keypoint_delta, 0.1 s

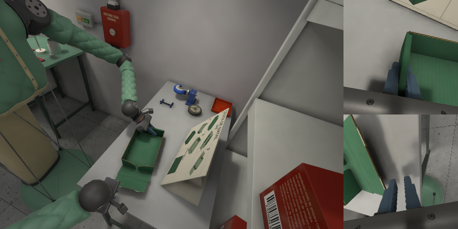R -141 735 256, 8 93 35, -26 36 -90, 14. L 4 749 617, 70 70 -13, -19 2 -98, 9. Base. Camera 774, 10 69 72, 99 -14 0

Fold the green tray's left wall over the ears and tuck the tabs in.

R502508501495498504500499503 L498518499505497506503496497 B500500500
